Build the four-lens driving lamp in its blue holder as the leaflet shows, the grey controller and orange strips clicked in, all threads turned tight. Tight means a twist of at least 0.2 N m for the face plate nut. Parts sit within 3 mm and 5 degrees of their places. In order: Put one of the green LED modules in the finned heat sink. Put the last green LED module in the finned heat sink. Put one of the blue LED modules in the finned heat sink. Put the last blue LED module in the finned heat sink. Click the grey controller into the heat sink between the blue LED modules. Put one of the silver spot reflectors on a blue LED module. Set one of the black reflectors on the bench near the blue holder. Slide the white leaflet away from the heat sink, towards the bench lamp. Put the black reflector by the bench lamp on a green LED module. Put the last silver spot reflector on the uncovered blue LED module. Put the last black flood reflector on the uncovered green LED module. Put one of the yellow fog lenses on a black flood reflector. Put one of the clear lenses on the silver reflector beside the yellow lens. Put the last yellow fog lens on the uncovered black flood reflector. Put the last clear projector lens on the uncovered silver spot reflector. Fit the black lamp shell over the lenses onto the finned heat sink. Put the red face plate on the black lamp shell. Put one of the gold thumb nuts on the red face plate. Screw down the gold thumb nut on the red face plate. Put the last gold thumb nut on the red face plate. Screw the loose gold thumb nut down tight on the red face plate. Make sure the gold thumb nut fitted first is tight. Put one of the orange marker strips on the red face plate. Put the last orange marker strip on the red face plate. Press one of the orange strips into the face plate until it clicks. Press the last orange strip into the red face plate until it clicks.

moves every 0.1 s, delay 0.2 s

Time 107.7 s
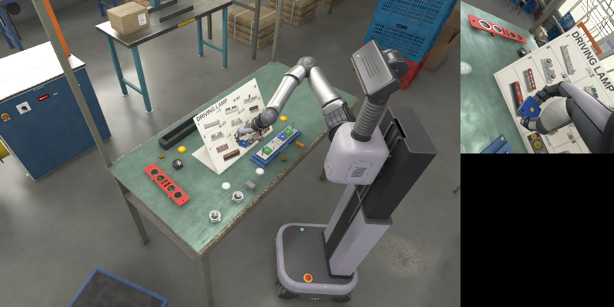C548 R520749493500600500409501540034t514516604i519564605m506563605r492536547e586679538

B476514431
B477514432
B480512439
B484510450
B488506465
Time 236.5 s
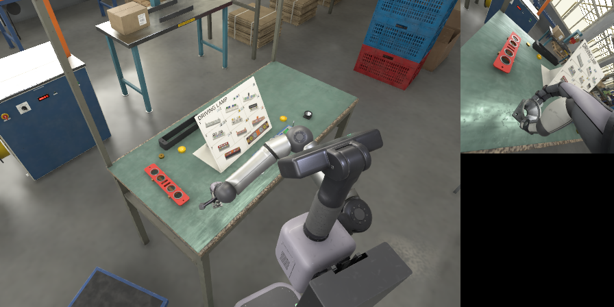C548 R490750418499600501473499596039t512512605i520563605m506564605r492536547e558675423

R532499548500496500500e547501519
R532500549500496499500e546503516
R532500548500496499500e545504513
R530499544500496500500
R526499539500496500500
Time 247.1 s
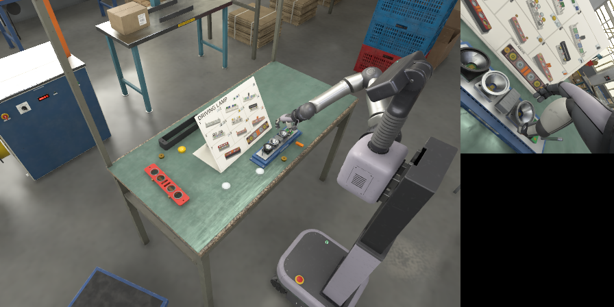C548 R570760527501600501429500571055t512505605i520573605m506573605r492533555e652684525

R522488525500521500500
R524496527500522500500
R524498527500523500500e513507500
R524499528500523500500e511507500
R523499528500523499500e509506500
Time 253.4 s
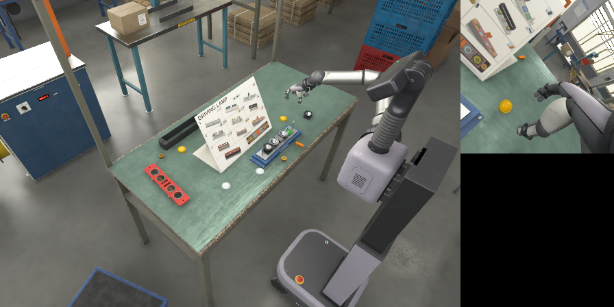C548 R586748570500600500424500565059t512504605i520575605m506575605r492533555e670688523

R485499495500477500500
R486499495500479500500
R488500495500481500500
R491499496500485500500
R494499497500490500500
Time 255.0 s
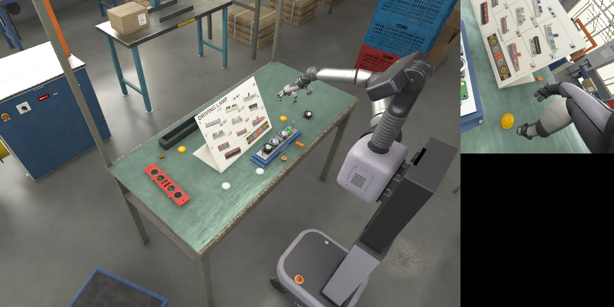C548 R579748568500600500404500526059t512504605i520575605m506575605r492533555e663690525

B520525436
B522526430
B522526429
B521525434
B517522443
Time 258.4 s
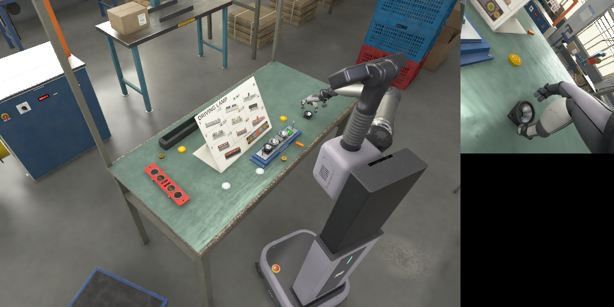C548 R613772579500600500421500561059t512504605i520575605m506575605r492533555e672698510

R500508499
R500504499
hold
Rt500504500i500494500m500496500
Rt500505500i500493500m500495500
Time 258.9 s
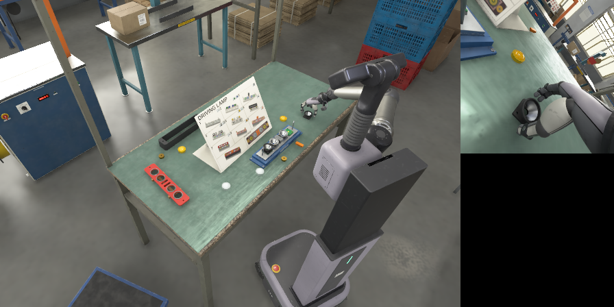C548 R614776578499600500421499561059t512504605i520575605m506575605r492533555e671700511

Rm500495500
Rt500504500i500494500m500495500
Rt500504500i500495500m500495500
Rt500504500i500495500m500495500
Rt500504500i500495500m500495500
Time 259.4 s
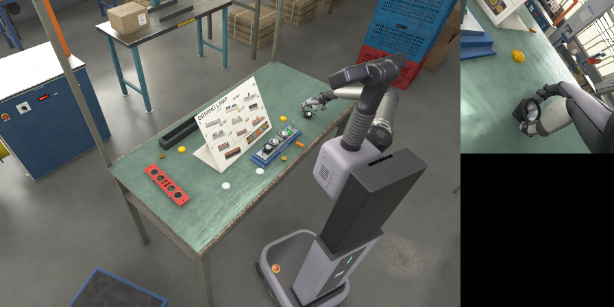C548 R614776579499600500421499561046t512509605i520567605m506569605r492533555e671700511

Rt500499500i500501500m500495500
Rt501506499i499499500m500498499
Rt501517497i499494499m499494498r500501498
Rt502527494i499488498m499490496r500500497
Rt502527494i499487497m499487496
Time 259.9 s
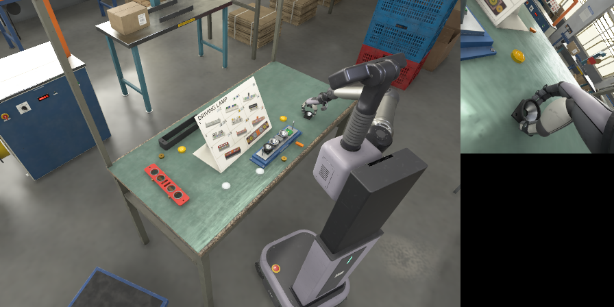C548 R614776579499600500421499561042t513511604i520565605m506565605r492534555e671700511

Rt502527493i498485497m500485496r500500498
Rr500500498
Rr500500498
Rr500500498
hold
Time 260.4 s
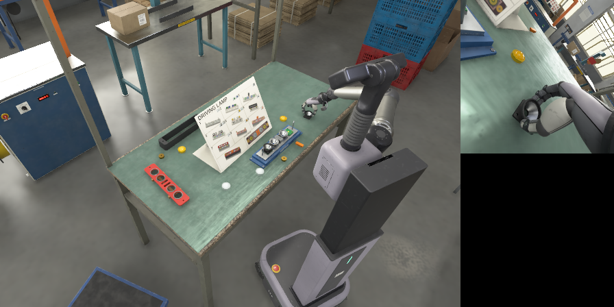C548 R614776579499600500421499561038t513513604i520563605m505564605r492534551e671700511

Ri499486497r500501498
R499498499
R499494499
R499488499
R500476499t501527493r500501499
R500465499e508490495
R499453498
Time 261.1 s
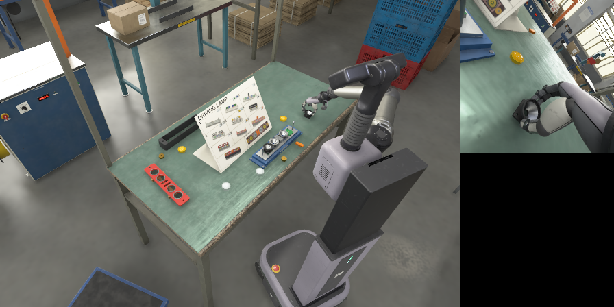C548 R614774579499600500421499561038t513513604i520563605m505564605r492535548e672699511

R498447497
R491449488500501500500
R483457479500502499500
R473472467500503499500
R467485460500503500500e503485494
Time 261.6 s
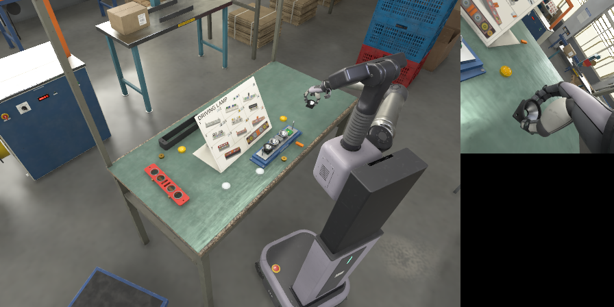C548 R612754577499600501421499561038t512513604i520563605m505564605r492536547e675692507

R463495456500503500500e500487496
R463499455499503500500
R462499454499503500500
R462499454499504500500
R462499454500504501500e483487505
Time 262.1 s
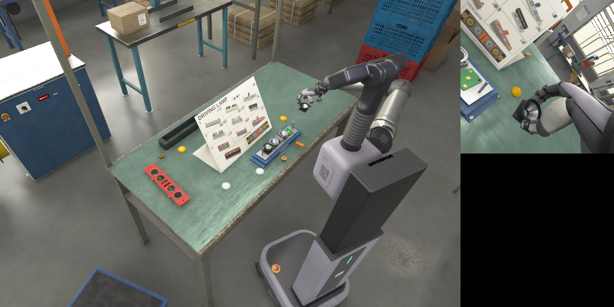C548 R598749560500600500424500565038t512513604i520563605m505564605r492536547e676685505

R463501455500504501500
R465508458500503501500
R470517464500503501500
R479526475
R488532486t503527493r500501499
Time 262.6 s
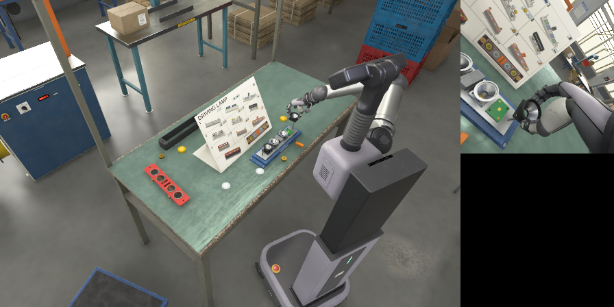C548 R582751541500600501427499569038t512513604i520563605m505564605r492536547e669679507

R495529494
R498522497
R499511498
hold
R500500499
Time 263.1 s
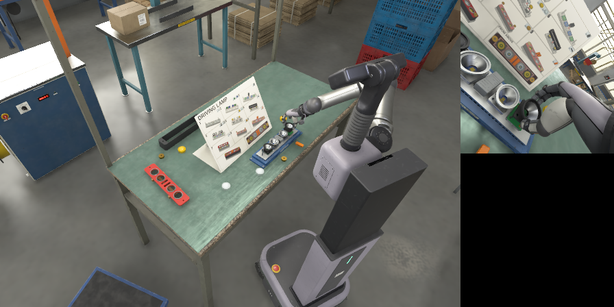C548 R578762536499600500428499570038t512513604i520563605m505564605r492537546e662683512

hold
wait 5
R499500500501501500500
R500501500501502500500
R500503500500503500500
R500504500
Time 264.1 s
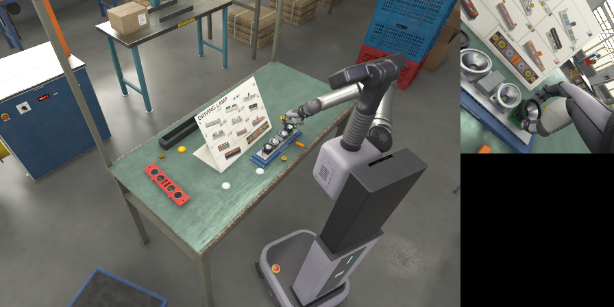C548 R578763536499600501429498570038t512513604i520563605m505564605r492537546e662683512

R500505499
R499505499t504527493
hold
hold
hold
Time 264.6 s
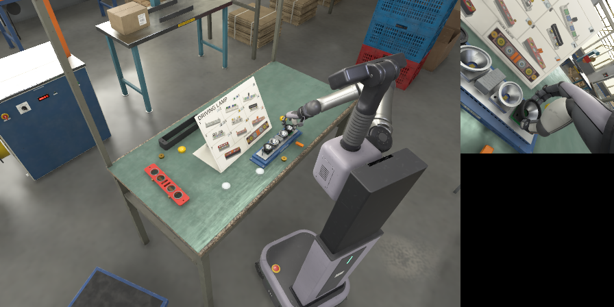C548 R578765536499600501430499572038t512513604i520563605m505564605r492537546e661685512

R499502499
R500503499
R500503499
hold
hold
R499500499
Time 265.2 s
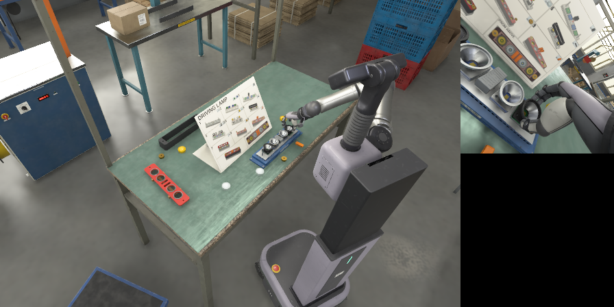C548 R579766536499600501430499571038t513513604i520563605m505564605r492537546e661685513

hold
Rt501521496i498489498m500489497
Rt500507499i499496499m500496499
Rt500499500i500501500m500501500
Rt501498500i501502500m500502500
Rt501498500i500503500m500503500
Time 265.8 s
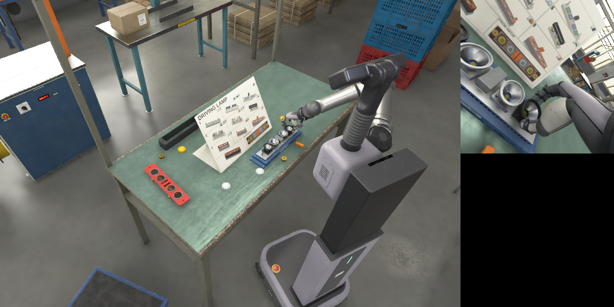C548 R578766536499600501430499572040t512511604i520563605m505564605r492537546e661685513

Rt501497500i500504500m500504500
Rt500494500i500508500m500508500r500499504
Rt500495500m500506500
Rt500498500r500499504
Rr500499504
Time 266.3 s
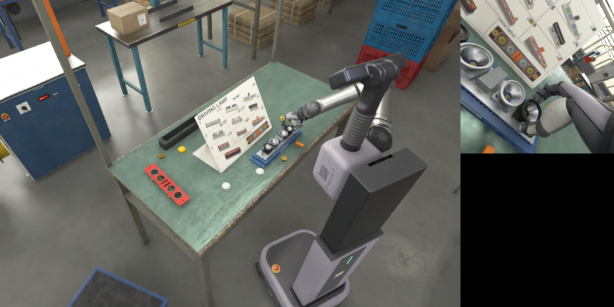C548 R578766536499600501430499572052t513506604i520571605m505572605r492536548e661686513

Rr500499504
Rr500499504
hold
hold
R499493499
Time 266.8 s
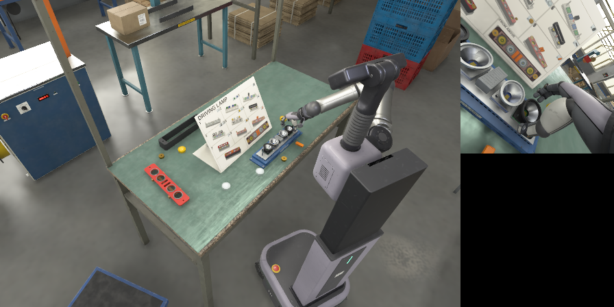C548 R578766536499600501430499572055t513505604i520573605m505573605r492534555e661686513

R499486500
R499471501
R500459503500498499500t500501500i500499500
R500451510500492499500m500499500e510477487
R499450518500486499500e510482488
R499455527500482499500e507491493
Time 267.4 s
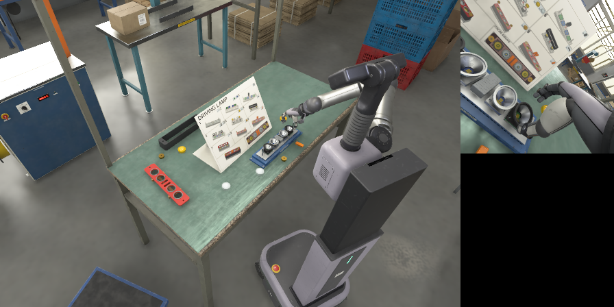C548 R578758537499600501430499571055t513505604i520573605m505573605r492534555e663681511

R498464533500480500500e503501499
R498479539500478500500
R498494544500477500500
R499511548500478500500
R498524550500480500500
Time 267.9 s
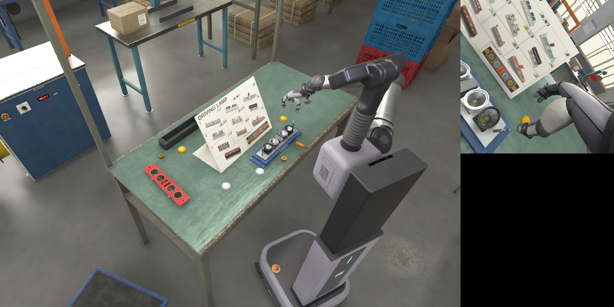C548 R578741548500600500415500552054t513506604i520572605m505573605r492534555e665678509

R499536544501483500500
R499541536501486500500
R499543523501491500500
R499542512501495500500
R500541504
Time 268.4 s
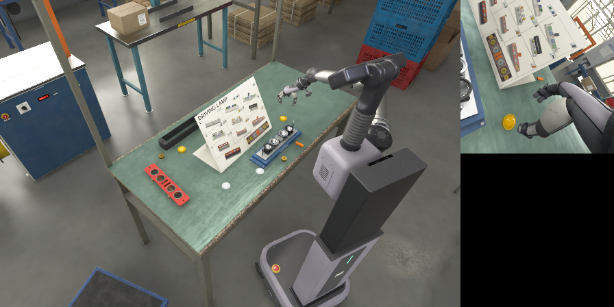C548 R578751568500600500403500526054t513506604i520572605m505573605r492534555e655692516

R500539501e494523503
R500532499e497521502
R499523499e497516501
R500512499e498508501
R500505499
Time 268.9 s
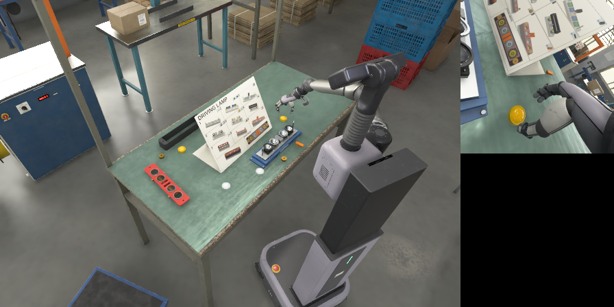C548 R578769572500600500402500521054t513506604i520572605m505573605r492534555e650703518

hold
hold
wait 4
R500503499
R500508499
R500513499
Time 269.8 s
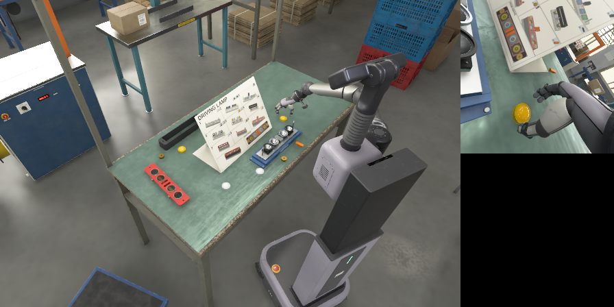C548 R578772572500600500402500522054t513506604i520572605m505573605r492534555e650704518

R500515499
R500514499
R499512499
R499507499
hold
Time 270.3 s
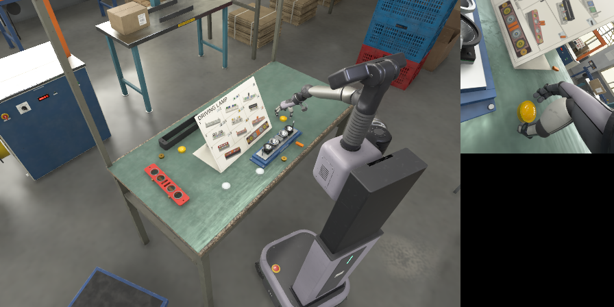C548 R578777572500600500402500522054t513506604i520572605m505573605r492534555e649707519

hold
Rt500505500i500495500m500496500
Ri500494500m500495500
Rt500505500i500494500m500495500
Rt500505500i500495500m500495500
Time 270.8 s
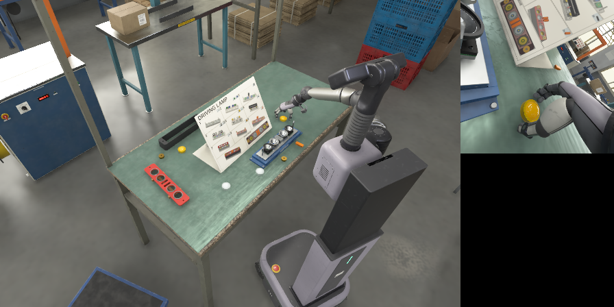C548 R578779572500600500402500522052t513507604i520571605m505572605r492534555e648708519

Ri500495500m500495500
Rt499504500i500495500m500495500
Rt499504500i500495500m500495500
Rt500501500i500496500m500495500
Rt500504499i499499500m500498499
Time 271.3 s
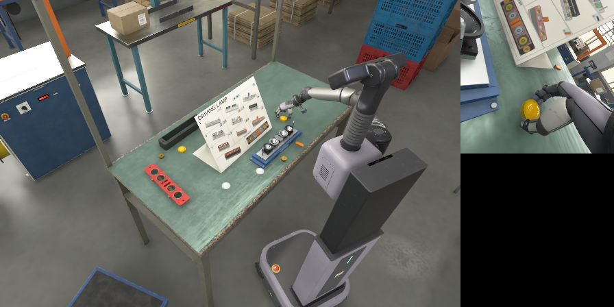C548 R578779572500600500402500522037t513514604i520563605m505564605r492534555e648708519

Rt501515497i499495499m500494498r500500498
Rt502526493i498490497m500490496
Rt503527493i499488497m499488496r500500498
Rt503527492i499486496m499486495r500500498
Ri499486497r500500498
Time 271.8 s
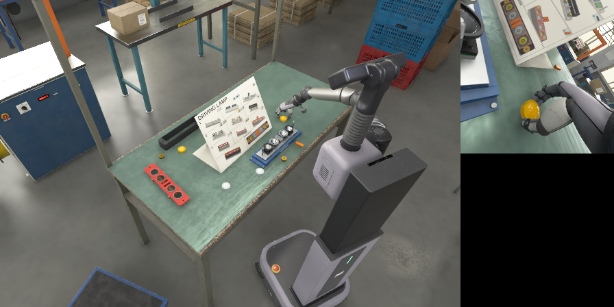C548 R578779572500600500402500522033t513516604i520561605m505562605r492534554e648708519

Rr500500498
Rr500500498
hold
Rt502526492r500500498
hold
R500495499r500501498
R500489499
R500478499
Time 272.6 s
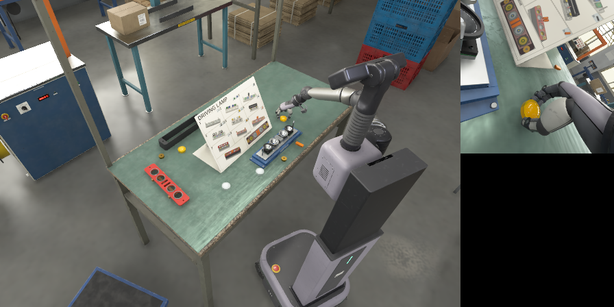C548 R578779572500600500402500522032t513516604i521560605m505561605r492534549e648708519

R499468499r500501499
R499457499
R500450497
R500448491500502500500
R500452482500505500500e519472493
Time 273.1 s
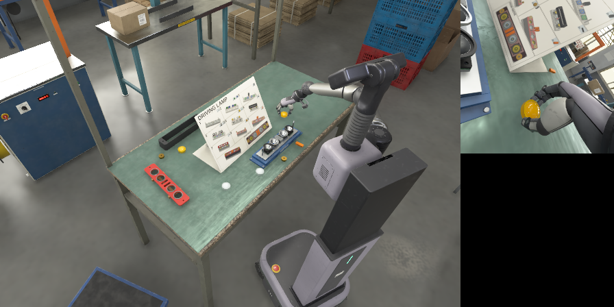C548 R578770572500600500402500522032t512516604i521560605m505561605r492536548e650703518

R499466469500509500500
R499482457500513500500
R500493452499516501500
R500498453499518501500
R501499457499519501500e508467486
